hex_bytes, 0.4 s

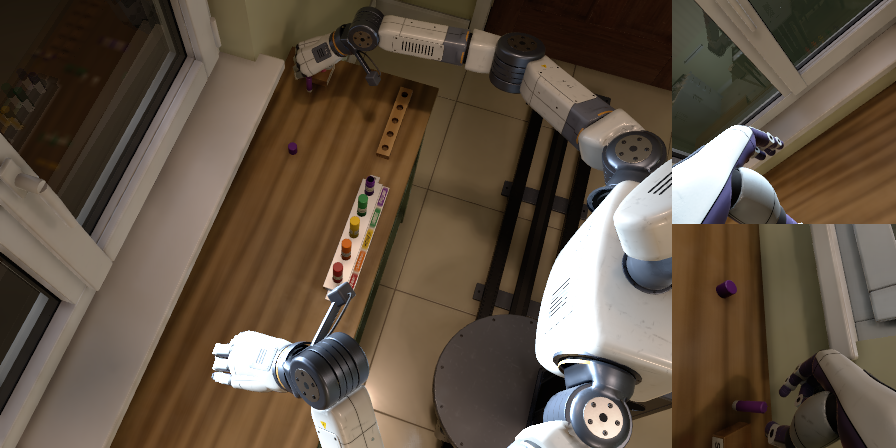R -57 1300 972, -21 88 42, -90 0 -44, 18, tips 15 24 125, 16 70 126, 6 44 74, -10 40 66, -21 39 60. L -97 972 204, 0 100 0, 94 0 -33, 96, tips 15 12 123, 21 -106 124, 4 -106 125, -13 -107 122, -28 -104 102. Base. Camera 2144, 1 92 40, 100 -1 0

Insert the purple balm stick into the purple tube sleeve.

8808048FD81A7E7810ECA800869800802794801800800800800800800800800800800800800800800800000800800800800800800800800800800800800800800800800800800
